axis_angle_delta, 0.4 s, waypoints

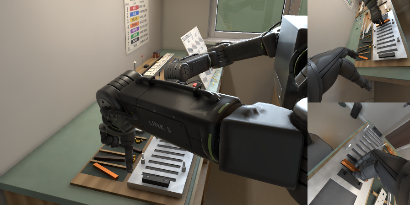R 410 -55 44, -4 -22 -97, -2 97 -22, 8, tips 13 30 104, 20 50 106, 5 50 105, -8 36 47, -18 35 42. L 453 303 173, 0 0 -100, -58 82 0, 81, tips 13 11 103, 20 -89 104, 5 -90 105, -9 -33 56, -18 -33 50. Base. Camera 248 750 514, 27 -87 -41, -96 -30 0

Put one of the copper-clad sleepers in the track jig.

right position: 0.0 0.1 -0.3; gripper: 0.0; thumb: 0.1 1.1 -0.4; index: -0.1 -0.7 -0.2; middle: 0.0 -0.3 -0.1; ring: 0.0 -0.1 0.1; little: 0.0 0.0 0.0
left position: 0.0 0.0 0.0; thumb: 0.0 0.0 0.0; index: 0.0 0.0 0.0; middle: 0.0 0.0 0.0; ring: 0.0 0.0 0.0; little: 0.0 0.0 0.0
base: 0.0 0.0 0.0
